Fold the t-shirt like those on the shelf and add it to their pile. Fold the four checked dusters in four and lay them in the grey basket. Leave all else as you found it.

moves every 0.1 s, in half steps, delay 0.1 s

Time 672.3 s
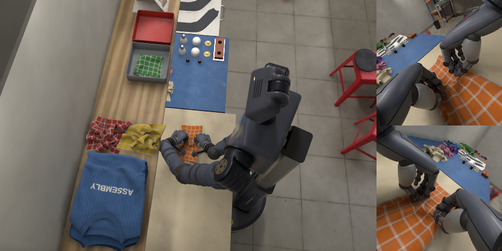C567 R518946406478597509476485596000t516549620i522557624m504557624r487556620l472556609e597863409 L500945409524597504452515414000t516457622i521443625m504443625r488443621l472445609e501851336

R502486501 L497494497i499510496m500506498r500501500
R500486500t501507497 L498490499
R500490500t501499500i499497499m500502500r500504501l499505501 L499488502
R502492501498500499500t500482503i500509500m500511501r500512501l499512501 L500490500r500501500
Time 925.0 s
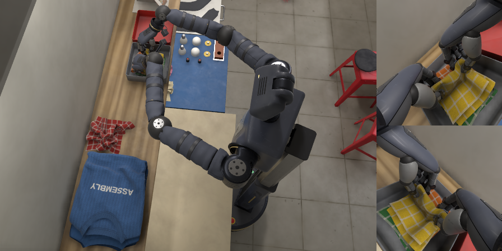C567 R453832485509598481404503472000t518544621i521559625m504558624r488552621l472557609e547800487 L451832465512598517588497453000t517454621i521439625m504441624r488444621l472442609e476785363

Rl501499500
Rr500499500
hold
hold
R497500501 L496500499
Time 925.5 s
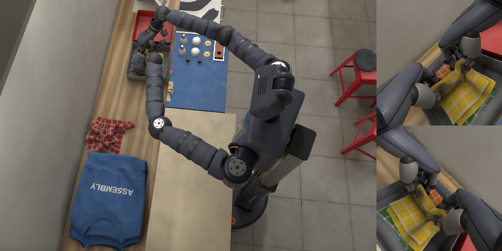C567 R453833485509598481404504472000t518544621i521559625m504557624r488552621l473556609e547800486 L451833465513598517588497453000t517454621i521439625m504441624r488444621l472442609e476785364

R493502502 L492502499498500499500
R489502502501500498500m500496499 L489504501499500497500
R489504502 L489504501
R489504501 L490504499
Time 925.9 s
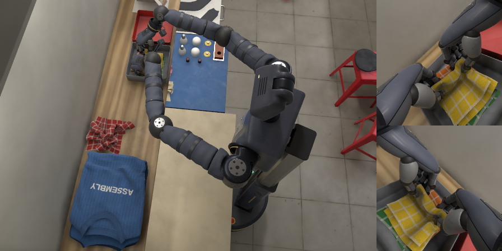C567 R452833485510598481404505472000t518544621i521559625m504557624r488552621l473556609e545799485 L449833465514598517588496453000t517454621i521439625m504441624r488444621l472442609e476785365

R494502500 L492502499498500499500m500504499
Rt498502499i500497499m500503500r500507501l499506501 Lt499500499i500504498m500498500r499494501l500495501
Rt497485502i500509500m500513500r500516501l499514501 Lt498517503i500492500m500489501r499486501l500486501
Rt497474503i500516500m500515500r500520500l499517500 Lt498528503i500485500m500484500r500484500l501485500
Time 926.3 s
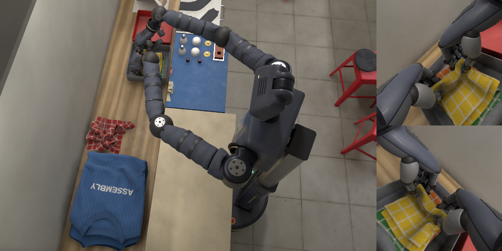C567 R450834485510598481404505472000t518544622i521560625m504559625r488555621l472558610e543798484 L448834465514598516588495453001t517455621i521439625m504440625r488442622l472440610e477786366

R498500499501500498500t498473502i500517500m500516500l500516499 Lt498528503i500484501m500486501l500489500
Rt499484501i500511500r500511500l501511499 Lt500516500i500490500m500492500r500490499l501491499
R499498497i500504500r500506500 Lt500506500i500497500r500494500l500493499
Rr500504500 Ll500495499
